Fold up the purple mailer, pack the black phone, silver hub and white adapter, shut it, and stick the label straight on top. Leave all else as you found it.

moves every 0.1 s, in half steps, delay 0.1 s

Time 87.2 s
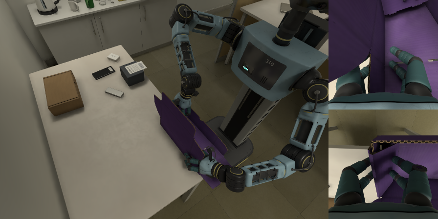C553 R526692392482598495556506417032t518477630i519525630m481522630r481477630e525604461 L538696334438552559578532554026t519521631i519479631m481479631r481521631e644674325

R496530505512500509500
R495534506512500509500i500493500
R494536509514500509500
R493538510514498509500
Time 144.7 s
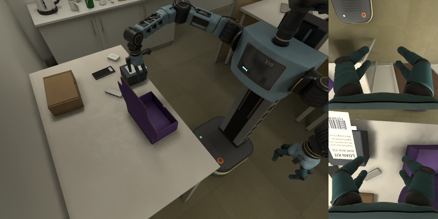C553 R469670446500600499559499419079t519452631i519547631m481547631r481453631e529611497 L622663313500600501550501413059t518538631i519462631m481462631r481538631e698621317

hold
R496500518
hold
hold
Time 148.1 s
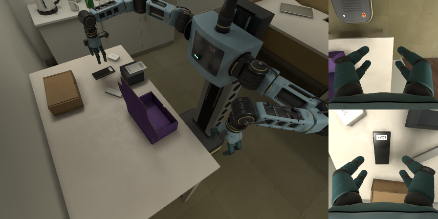C553 R411673477500600500560500420079t519452631i519547631m481547631r481453631e473613521 L565663335500600501550501413059t518538631i519462631m481462631r481538631e641621338

R500610507
R501610504500502500500
R502604503e490528483
R502588503
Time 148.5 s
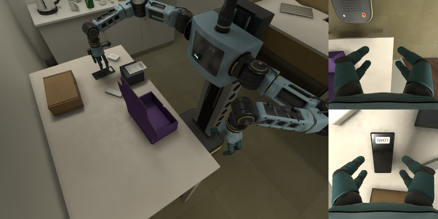C553 R410690478500600500560500420079t519453631i519547631m481547631r481453631e472619519 L565663335500600501550501413059t518538631i519462631m481462631r481538631e641621338

R501566502
R501538502
R503518500
hold
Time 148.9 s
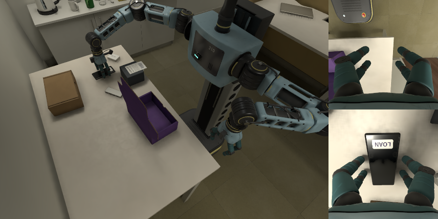C553 R410700478500600500560500420079t519453631i519547631m481547631r481453631e471621518 L565663335500600501550501413059t518538631i519462631m481462631r481538631e641621338

Rt500506500i500495500m500495500r500505500
hold
R501498502t500506500i500495500m500495500
Rt500506500i500495500m500495500r500505500
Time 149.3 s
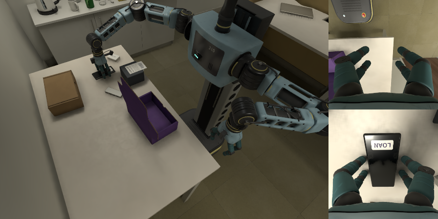C553 R411701478500600500560500420070t519458631i519544631m481544631r481456631e471621518 L565663335500600501550501413059t518538631i519462631m481462631r481538631e641621338

Rt500506500i500495500m500495500r500505500
Rt500499500i500495500m500495500r500505500
Rt500498500i500499500m500499500r500505500
Rm500501500r500505500
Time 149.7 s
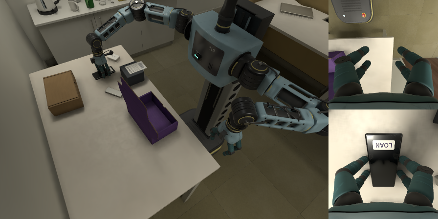C553 R411701478500600500560500420064t519460631i519540631m481540631r481460631e471621518 L565663335500600501550501413059t518538631i519462631m481462631r481538631e641621338

Rt500504500i500495500m500495500
Rt500510500i500487499m500487499r500513499
Rt500515498i500479497m500479497r500520497
Ri500478497m500478497r500522497
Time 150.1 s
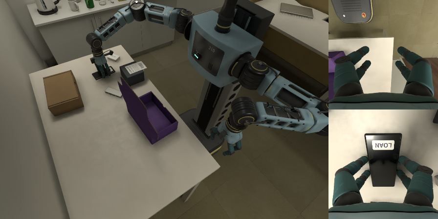C553 R411701478500600500560500420062t519462631i519539631m481539631r481461631e471621518 L565663335500600501550501413059t518538631i519462631m481462631r481538631e641621338

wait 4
R502498499
hold
hold
R503454500
R503410500
R501376502
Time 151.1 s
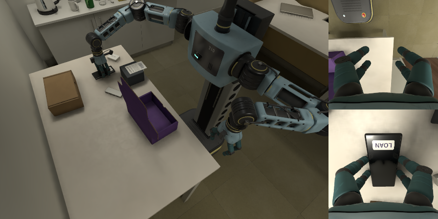C553 R410696478500600500560500420061t519462631i519539631m481539631r481462631e472619519 L565663335500600501550501413059t518538631i519462631m481462631r481538631e641621338

R506368498e510458513
R518382487
R536402468
R562428446
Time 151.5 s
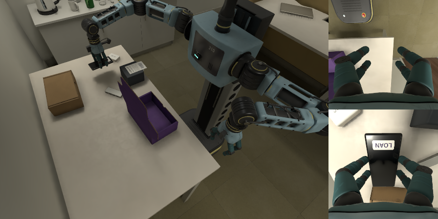C553 R412677476500600500560500420061t519462631i519539631m481539631r481462631e474614522 L565663335500600501550501413059t518538631i519462631m481462631r481538631e641621338

R584448426
R600468414
R608482408e500484493
R611490408e496482485
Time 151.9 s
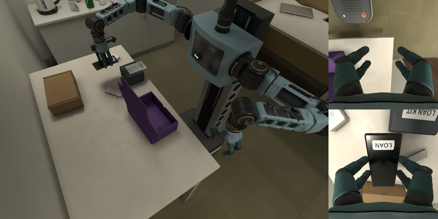C553 R426671463499600500560500420061t519462631i519539631m481539631r481462631e475611523 L565663335500600501550501413059t518538631i519462631m481462631r481538631e641621338

R614496409e492482476
R615498410499502498500e490482470
R617498409
R619498412
